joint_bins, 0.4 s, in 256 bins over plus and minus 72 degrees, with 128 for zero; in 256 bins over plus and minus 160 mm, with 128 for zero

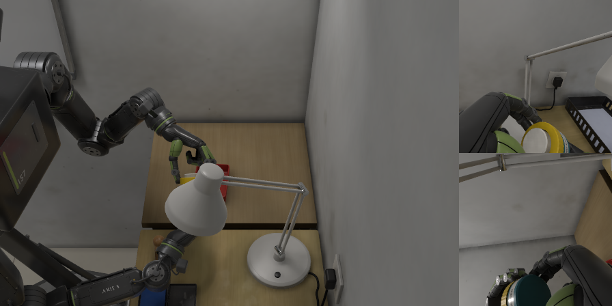R joints 16 6 -32 82 -55 44 -150, 445 98 230, -23 75 62, 77 54 -36, 50, tips 15 14 124, 24 80 125, 6 79 126, -10 43 56, -22 42 51. L joints 7 17 -1 136 37 -78 51, 437 122 252, 22 -73 -65, -97 -21 -9, 52, tips 16 -14 125, 24 -81 125, 6 -81 125, -10 -40 61, -21 -40 56. Torso joints 434. Base. Camera 709 -767 1281, -14 69 -71, 98 19 0

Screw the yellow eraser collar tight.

148 141 110 123 131 140 177 95 128 128 128 128 128 128 128 128 128 128 128 128 128 128 128 124 155 124 108 190 176 45 98 126 141 135 129 120 130 128 121 131 128 128 126 128 128 126 128 128 128 128
